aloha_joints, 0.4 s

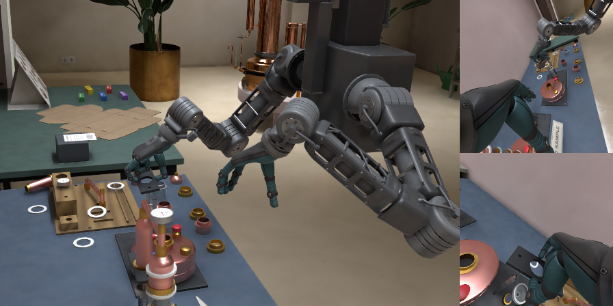R joints 28 20 -36 115 8 -94 40, 533 -109 202, 4 -3 -100, 100 0 4, 29, tips 16 17 109, 16 78 109, 6 45 63, -10 43 56. L joints 4 57 16 131 89 -91 -18, 390 300 332, 0 0 -100, -58 82 0, 96, tips 15 12 123, 21 -106 124, 4 -106 125, -13 -107 122. Torso joints 348. Base. Camera 839 1360 851, -33 -88 -35, -94 33 5
[0.073, 1.001, 0.284, 2.287, 1.547, -1.580, -0.309, 1.00, 0.015, 0.012, 0.123, 0.021, -0.106, 0.124, 0.004, -0.106, 0.125, -0.013, -0.107, 0.122, 0.482, 0.357, -0.636, 2.009, 0.136, -1.645, 0.691, 0.30, 0.016, 0.017, 0.109, 0.016, 0.078, 0.109, 0.006, 0.045, 0.063, -0.010, 0.043, 0.056, 0.348, 0.000, 0.000, 0.000]

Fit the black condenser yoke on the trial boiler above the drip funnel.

[0.075, 1.002, 0.283, 2.286, 1.547, -1.580, -0.309, 1.00, 0.015, 0.012, 0.123, 0.021, -0.106, 0.124, 0.004, -0.106, 0.125, -0.013, -0.107, 0.122, 0.335, 0.453, -0.588, 2.122, 0.113, -1.466, 0.734, 0.15, 0.016, 0.027, 0.107, 0.018, 0.066, 0.105, 0.006, 0.045, 0.063, -0.010, 0.043, 0.056, 0.348, 0.000, 0.000, 0.000]
